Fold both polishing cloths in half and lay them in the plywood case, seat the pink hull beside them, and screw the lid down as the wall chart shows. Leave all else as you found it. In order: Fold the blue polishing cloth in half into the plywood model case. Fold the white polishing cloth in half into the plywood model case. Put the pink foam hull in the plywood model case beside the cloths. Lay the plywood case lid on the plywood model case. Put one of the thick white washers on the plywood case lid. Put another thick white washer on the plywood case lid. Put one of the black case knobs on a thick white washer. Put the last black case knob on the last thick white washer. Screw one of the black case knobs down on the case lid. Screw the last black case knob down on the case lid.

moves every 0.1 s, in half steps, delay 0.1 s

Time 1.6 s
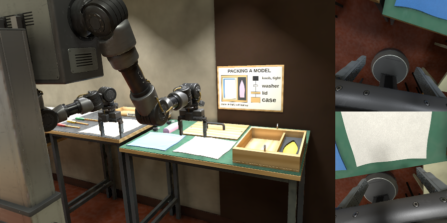C513 R524604567500600500589500455110e482555501 L423604586500600500589500455110e363563538

hold
R502496503502500499500
R512484521506500494500
R524460551516500484500
R539426587528500474500
R546388620542500465500
R548346651554498459500e540464538
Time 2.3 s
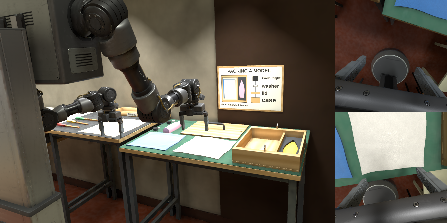C513 R528596576510599510589496454110e485553504 L423604586500600500589500455110e363563538

R540300675567494456500e553452544
R521264680574486456500e567438547
R494252665573480458500e580426541
R472274631565474464500e588420528
R455310599552470470500e595412516
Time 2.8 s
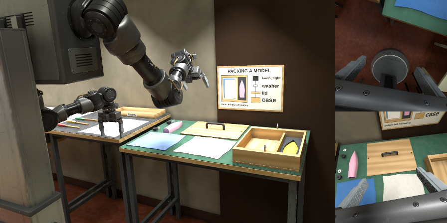C513 R535547617539570560589488456110e499540515 L423604586500600500589500455110e363563538

R447346571539466476500e597404508
R443384548528464484500e595396499
R447426521516464492500e593392488
R461464495502466499500e588390477
R483500471489472505500e582390467
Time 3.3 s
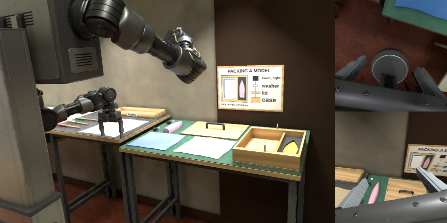C513 R523511634529540587596482477110e522515517 L423604586500600500589500455110e363563538

R508524447478480510500e573388461
R532544426468492514500e562396456
R554554409463502517500e553406450
R565556399461510521500e545414448
R569552394463516520500e536424450
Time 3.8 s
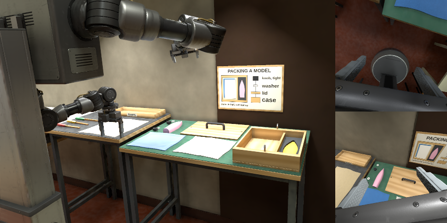C513 R526517620514557581599487492110e539490507 L423604586500600500589500455110e363563538

R568546397464520519500e528438455
R559538405469520515500e519450461
R548530420476520514500e516462466
R533520442482516509500e511474476
R520512465489510505500e508486487
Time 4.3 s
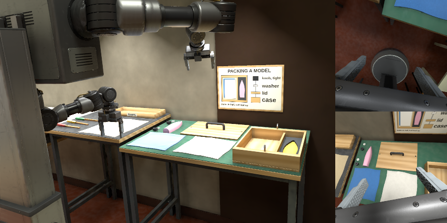C513 R541527597515578561598499478110e546476495 L423604586500600500589500455110e363563538

R509504484
R501502497498500501500
R498498501
hold
hold
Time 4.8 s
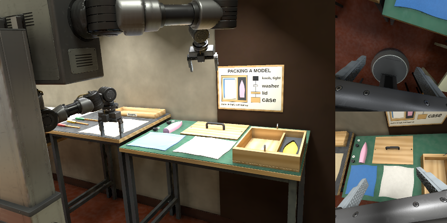C513 R543529592515581557597500474110e547474493 L423604586500600500589500455110e363563539

L501498502
L507494510506502498500
L521482524514506496500
L537470541526510492500
L554454556536516488500
L568440563542522484500
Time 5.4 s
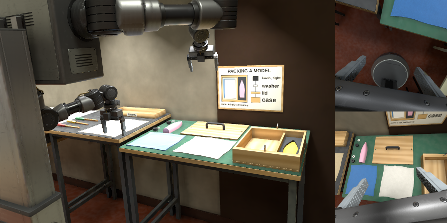C513 R543529592515581557597500474110e547474493 L427601591503600509587502452110e363563542

L582426566546528479500
L594416558551534476500
L600410539552542473500
L599414518549550472500e483450600
L590424495544556476500e479436610
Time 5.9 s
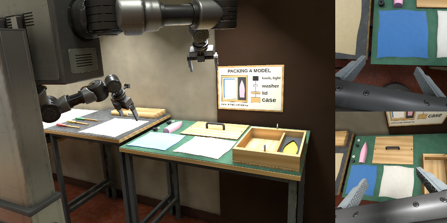C513 R543529592515581557597500474110e547474493 L447582605526586544574512433110e361556562

L572438481536564481500e475422618
L548454471528568488500e472416613
L518468469521570498500e469404609
L485486469512570511500e467394601
L450502476506566523500e464384594
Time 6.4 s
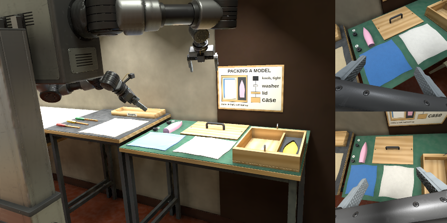C513 R543529592515581557597500474110e547474493 L463568601561566543533528410110e355537590

L415518484498558533500e462380583
L381526498493548543500e458380571
L352528512490536550500e455380559
L337522522488524554500e459382547
L329512528487514557500e459392537
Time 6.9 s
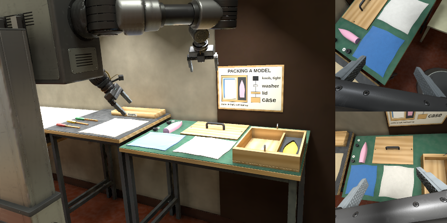C513 R543529592515581557597500474110e547474493 L441572598554583515482529406110e344508609

L331498528488506554500e462402525
L339490525487498549500e461416517
L354484523488494544500e466426510
L378482516491492537500e473444506
L407480512493492529500e485458503
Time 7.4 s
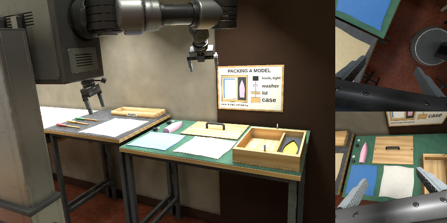C513 R543529592515581557597500474110e547474493 L401572604516599503470508405110e334486615

L433484508496494522500e487470502
L464490504496496512500
L487496502499498506500
hold
hold
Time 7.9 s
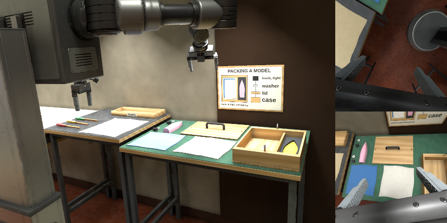C513 R543529592515581557597500474110e547474493 L386569606500600500474500403110e330479615

R474508501496490501460 L500494500500500500460
R445516500491478501460 L500488500500502500460e501480502
R417524502487468502460 L499484498500502500460e504470502
R403528502484462501460 L499484498500500500460e509470503
R393532502482456502463 L500482500500500500460e504474502
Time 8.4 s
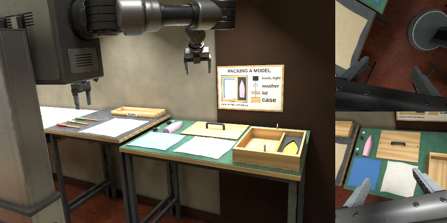C513 R534532592508584554599500487087e546475497 L386567606500600500473500404090e331476615

R389536499481454501500 L500482500e506474501
R391536498480454499500 L500486500e506476501
R389534499482456498500 L500488500e506480498
R392534500482456495500 L499494498e504488499
R391532498482454495500
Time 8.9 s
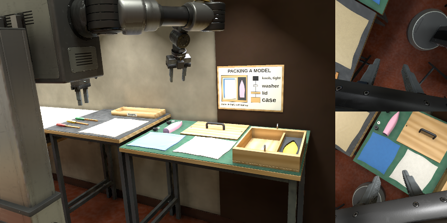C513 R507540592490591540597500525050e539475510 L386563606500600500473500404050e332470616

R393530499484454494500e449484575 L500498500
R394534496483456492500e440482576
R396532499485456488500e431486580
R395532500485456488500e422482581
R393532499487454487500e412480578
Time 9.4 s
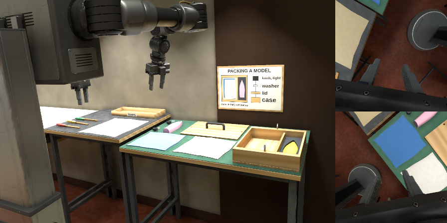C513 R481549592484597521580500560050e525473529 L386562606500600500473500404050e332469616

R396530499487454487500e403482574
R396530499488454486500e395482570
R399530500490456485500e389484564
R402530500493458486500e388494555
R409528500493460486500e390500547
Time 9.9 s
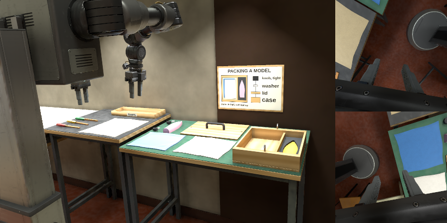C513 R455557592491599505550500586050e500468547 L386562606500600500473500404050e332469616

R426524501494466487500
R445518500496474491500
R471510500499486496500
R490504499
hold
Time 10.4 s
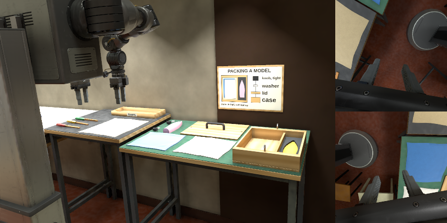C513 R438562592500600499526501596050e479469555 L386563606500600500473500404050e332469616

hold
hold
R497502499 L497504499
R499514498e500514500 L498514501e503514498
R500528500e500530500 L500528500e502530499
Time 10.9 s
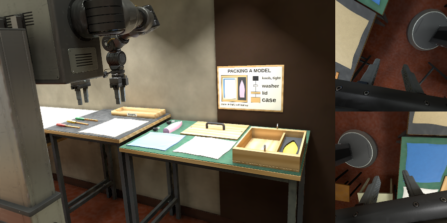C513 R438562592500600500526500596050e479469555 L386563606500600500473500404050e332469616

R503544501e500544500 L502542499e502544499
R501552502e498552501 L502552499e503550498
R500560500e497556499 L500560500e503556501
R499542498e500540500 L498544501e503542501
R500520500e500518500 L498520501e500518500
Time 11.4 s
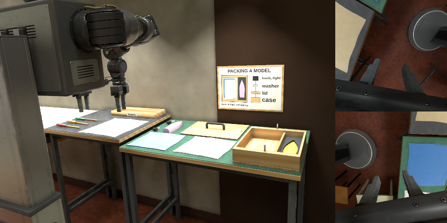C513 R438574592500600499526501596050e479480555 L386574606500600500473500404050e332480616

R501514497 L500512500
R501510497e502516499
R502514499 L502516499
hold
L500506500
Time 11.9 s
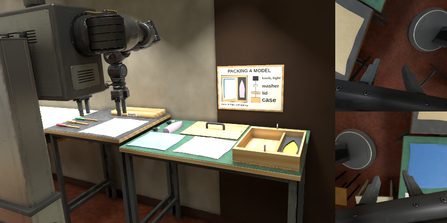C513 R438578592500600500526500596050e479485555 L386578606500600500473500404050e332484616

hold
R499500498
hold
hold
hold
